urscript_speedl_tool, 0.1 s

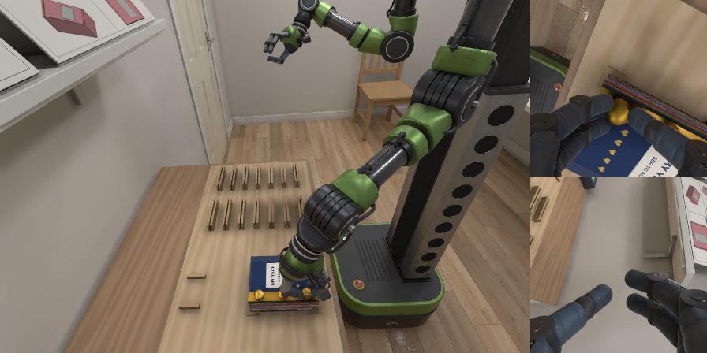R 1 237 993, -70 21 -68, -15 -98 -15, 11, tips 0 -14 145, 12 14 147, -12 14 147. L 51 572 311, 11 99 4, -93 12 -35, 13, tips 0 17 146, 12 -13 147, -12 -14 148. Base. Camera 1452, -4 62 79, 100 7 0

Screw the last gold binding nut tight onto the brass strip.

speedl(in_tool([0.000, 0.000, 0.000, 0.00, 0.00, 0.00]), a=5) # right
rq_move(233) # right
set_thumb([0.000, 0.000, 0.000]) # right
set_index([0.000, 0.000, 0.000]) # right
set_middle([0.000, 0.000, 0.000]) # right
speedl(in_tool([0.003, 0.005, -0.001, 0.00, 0.12, 0.98]), a=5) # left
rq_move(255) # left
set_thumb([0.000, -0.077, -0.046]) # left
set_index([0.000, 0.054, -0.030]) # left
set_middle([0.000, 0.063, -0.034]) # left
set_base([0.000, 0.000, 0.00])
